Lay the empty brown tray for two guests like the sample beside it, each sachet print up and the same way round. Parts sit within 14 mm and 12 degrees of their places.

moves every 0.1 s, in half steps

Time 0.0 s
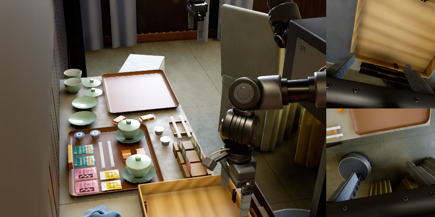C529 R534659707500600500474500596110e595578724 L545688473500600500474500597110e605604466

hold
R500496500 L500496500
R500486500e500486500 L500486500e500486500
R500472500e500472500 L500472500e500472500
R502460500e500460500 L500460500e500460500
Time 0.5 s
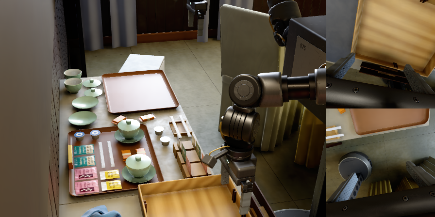C529 R534656707500600500474500596110e595575724 L545685473500600500474500596110e605601466

R502450500e502454498 L502450500e500454502
R500446500e503452495 L500446500e502452502
R500452500e502454498 L500452500e500456502
R500458500e500458500 L500458500e500458500
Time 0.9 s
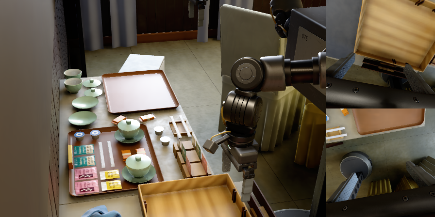C529 R534645707500600500474500596110e595565723 L545674473500600500474500596110e605591467

R500458500e500458500 L500456500e500456500
R500460500e500460502 L500460500e500458500
R502460502e500460502 L500460500e500460500
R500458500e500458500 L500458500e500460500
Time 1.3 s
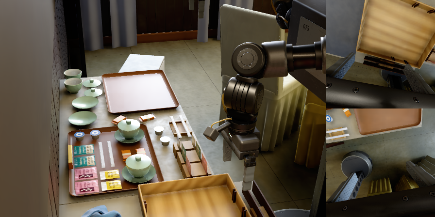C529 R534637707500600500474500596110e595557723 L545666473500600500474500596110e605583467

R500458500e500458500 L500458500e500458500
R500460500e498458500 L500460500e500458500
R500458500e500458502 L500458500e500458500
R500458500e500458500 L500458500e500458498
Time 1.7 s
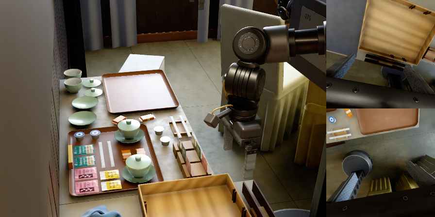C529 R534628707500600500474500596110e595548723 L545657473500600500474500596110e605574467

R500460500e500458502 L502460500e500460498
R502466500e497460505 L500466500e500460498
R502478500e497472505 L500478500e498472498
R500492500
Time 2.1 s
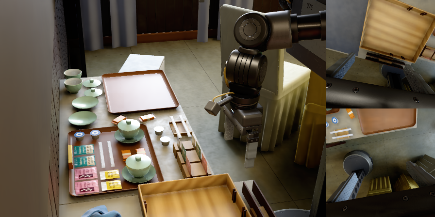C529 R535621707500600500474500596110e595540724 L545650473500600500474500597110e605566466

hold
hold
hold
hold
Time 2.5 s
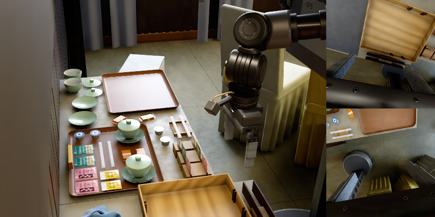C529 R534621707500600500474500596110e595540724 L545650473500600500474500596110e605566466

hold
R500500502
R503506506496502501500
R506512509494504499500
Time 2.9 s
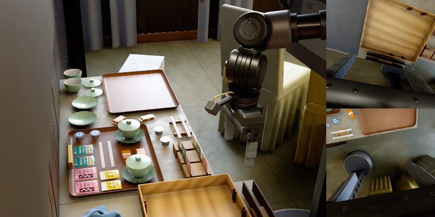C529 R535622707500600498474501597110e595541725 L545650473500600500474500596110e605566466

R509518515490506500500
R510524519488508500500
R512532518486510501500
R513542516484510499500
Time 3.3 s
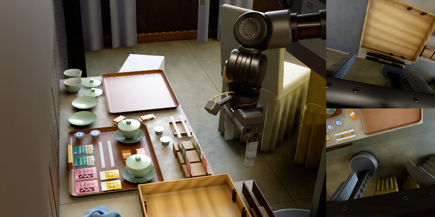C529 R537627710499600491479509597110e598547732 L545650473500600500474500596110e605566466

R514550512479510498500
R514560508477512496500
R514568501475512497500
R513576492475512495500
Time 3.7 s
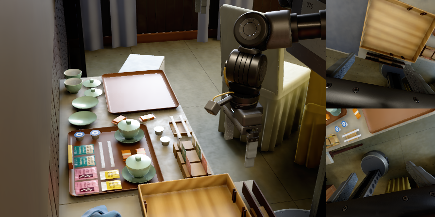C529 R540641712500596472489527596110e601562743 L545650473500600500474500596110e605566466

R510584478472510493500
R506590466472508491500e487606537
R503596451473508489500e477620531
R500600435473506487500e467626520
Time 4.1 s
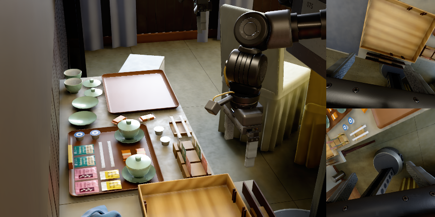C529 R541660704504589454497546589110e599584751 L545650473500600500474500596110e605566466

R499600419475504484500e457626508
R498596403477500484500e443622490
R499590388481494483500e433618478
R501584374483490483500e424614463
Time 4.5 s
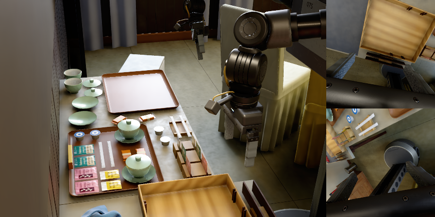C529 R540679683515579440502560580110e588609750 L545650473500600500474500596110e605566466

R502574361486486482500e415602447
R505562355491482485500e404592431
R510552349493478487500e401578417
R517542350498474490500e403562406
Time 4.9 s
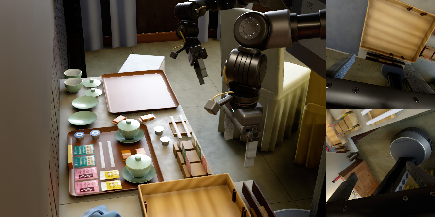C529 R541692653532572439498565576110e569629737 L545650473500600500474500596110e605566466

R521532354503472493500e401544395
R525526361506468497500e403528386
R527520373510468500500e408512379
R528514387513468506500e416496375
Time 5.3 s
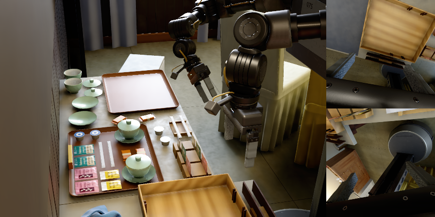C529 R546698625545575451482561577110e548635713 L545650473500600500474500596110e605566466

R528510399516468511500e423482372
R525510414519468513500e433470372
R519508427521470516500e444460374
R513506439522472520500e455450378
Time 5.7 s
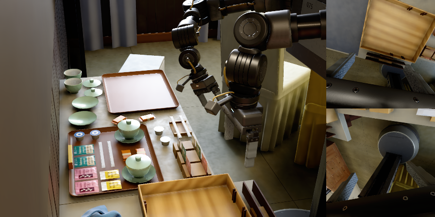C529 R550700607546584473459547578110e534630687 L545650473500600500474500596110e605566466

R507504450521472523500e466448384
R501502461521474523500e478450392
R496502470521478523500e485446401
R492500477519482525500e491444410
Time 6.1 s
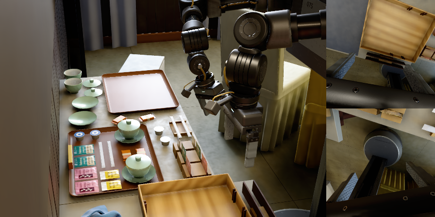C529 R550700600535593494440528575110e528619665 L545650473500600500474500596110e605566466

R486498482517482525500e496448415
R483496487516484521500e502454426
R482496491514488520500e505460438
R485494495512490518500e507464450
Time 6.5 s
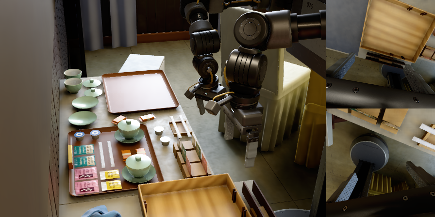C529 R547700597520598507430509570110e528610649 L545650473500600500474500596110e605566466

R485494497509490515500e507472460
R487496496506492511500e506476468
R491496496506496509500
R496498499503498506500
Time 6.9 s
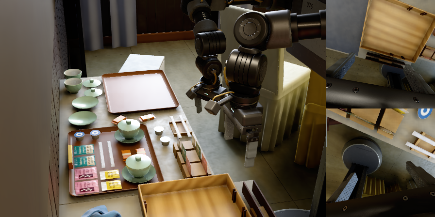C529 R545699596512598513426500567110e529604642 L545650473500600500474500596110e605566466

hold
hold
hold
B500500497
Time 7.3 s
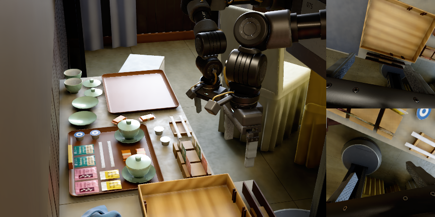C529 R544699596512598513426500567110e529604641 L545650473500600500474500596110e605566466

B500500490
B500500480
B500500469
R499500504 L497498507 B500500458
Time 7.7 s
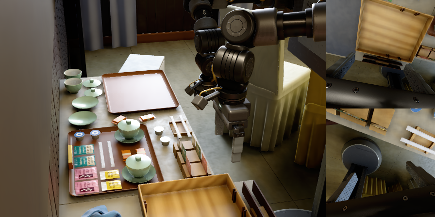C529 R544699603512598512430500572110e531604648 L537650480500600500480500598110e598566469

B500500449
B500500442
R500500502 L498500502 B500500435
B500500429
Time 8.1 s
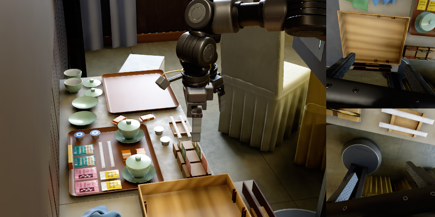C529 R546699623514598510444500583110e540604668 L517650503500600500498500600110e577566480

B500500423
R501500504 B500500421
B500500417
B500500416
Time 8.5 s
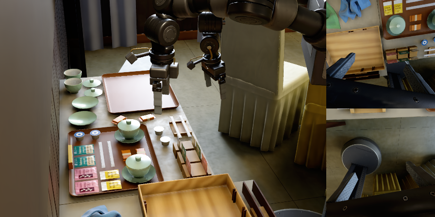C529 R554699649516598506465500594110e558604693 L497650539500600500521500598110e551566502

B500500416
B500500418
B500500421
B500500425
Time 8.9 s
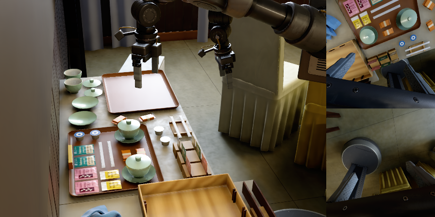C529 R567699672517598502488500599110e582604714 L487650578500600500543500590110e530566530

B500500431
B500500437
B500500444
R500500498 B500500454
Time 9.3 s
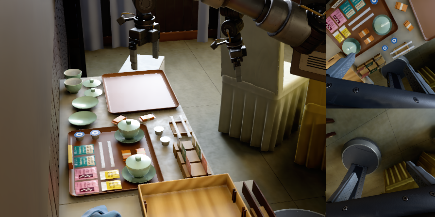C529 R581699686517598499505500600110e604604725 L485650608500600500559500581110e518566555

B500500463
L499500496 B500500472
R500498498 B500500482
R497498496 L501500494
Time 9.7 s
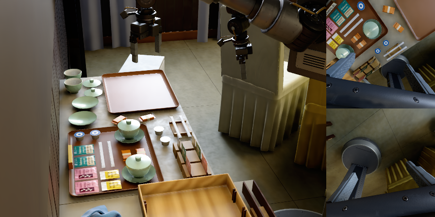C529 R587699691517598497513500599110e615604729 L486650620500600500564500577110e515566567

B506500499
B517500501
B530500500
B541500500
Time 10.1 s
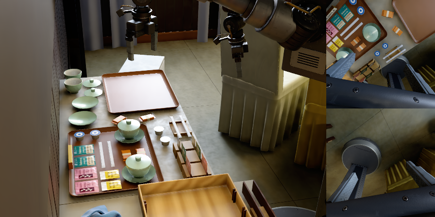C529 R581698696517599498513500599110e610604733 L480650624499600501564500577110e510566571

B550500500
B558500500
B563500500
B565500500
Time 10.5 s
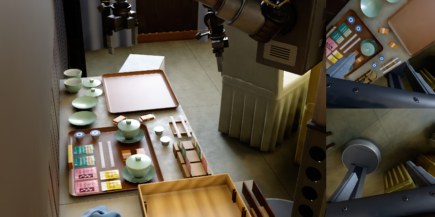C529 R562699712517599498513500599110e593604748 L461650641500600500564500577110e492566586

B565500500
B561500500
B556500500
B547500500
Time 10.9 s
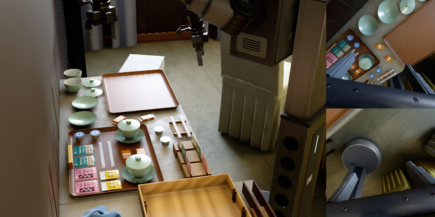C529 R542699729517598497513500599110e573604765 L441651657500600500564500577110e472566602

B537500500
B527500500
B514500500
L504496497 B504500502
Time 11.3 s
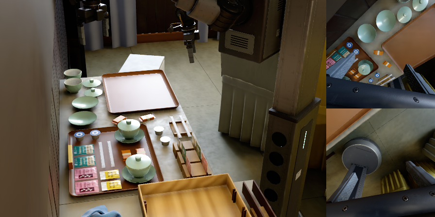C529 R535699735518598497513500599110e564604772 L434651664500600500564500577110e463566610

B499500509
B499500518
B500500529
L495502497 B500500538
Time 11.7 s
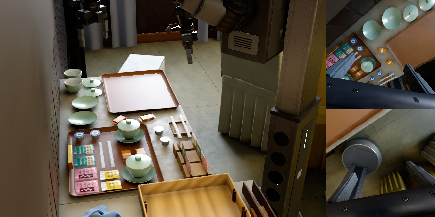C529 R531699730517599499507500600110e558604770 L434650653500600500560500580110e465566603

R496502499 B500500546
B500500553
L503498495 B500500560
R502498498 B500500568
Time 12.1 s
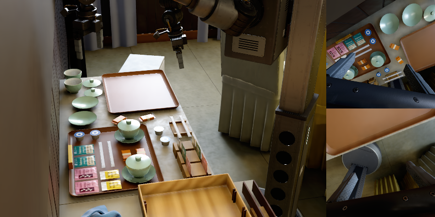C529 R518699717517598501491500600110e540604762 L435650625500600500546500589110e473566583

L502500498 B500500572
B500500577
B500500581
B500500583
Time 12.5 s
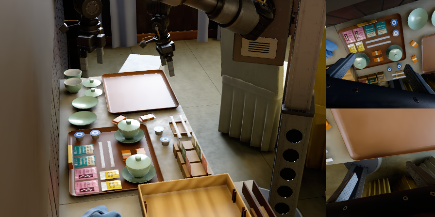C529 R504699695517598505469500595110e516604745 L444650587500600500525500597110e490566555

L504498499 B500500586
B500500585
B500500586
R500500500 B500500583
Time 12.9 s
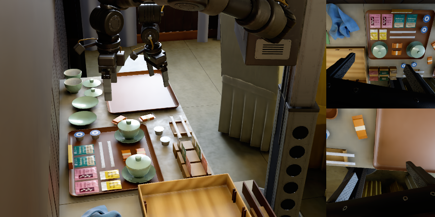C529 R495699669515598509446500584110e495604720 L464650549500600500500500600110e516566530

B500500581
B500500577
B500500572
B500500565
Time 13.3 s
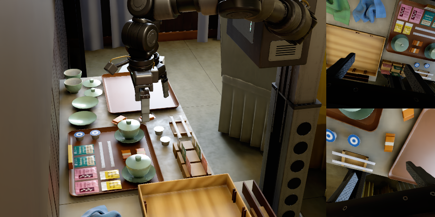C529 R493699644512598512429500570110e481604693 L488650521500600500478500598110e545566513

B500500559
L498500502 B500500552
B500500544
R500500502 L498500502 B500500535
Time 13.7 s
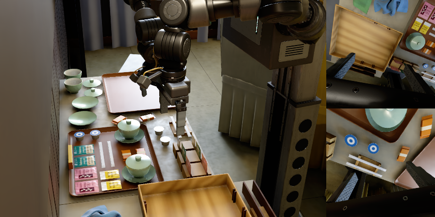C529 R494699628510598514420500559110e475604673 L508650505500600500465500594110e566566505

B500500526
R499500504 L497498505 B500500516
B500500507
hold
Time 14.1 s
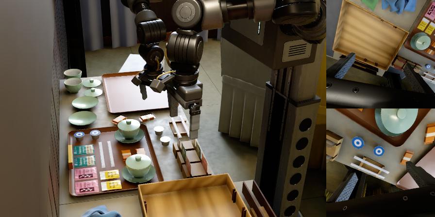C529 R495699624510598514417500556110e474604667 L513650502500600500461500592110e573566503

hold
hold
hold
R502526498e504504489
